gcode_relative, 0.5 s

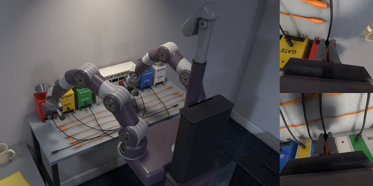R 544 -75 858, 41 0 -91, 0 100 0, 11. L 545 395 859, 42 -1 -91, 0 100 -1, 10. Base. Camera -717 739 1907, 67 -48 -57, -55 -83 7

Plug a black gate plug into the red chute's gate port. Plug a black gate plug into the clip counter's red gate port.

T1 G91 G1 X18.2 Y1.8 Z-4.0 A0.0 B0.0 C0.0 S0.5
T2 G91 G1 X16.6 Y-1.2 Z-3.7 A0.0 B0.0 C0.0 S0.3
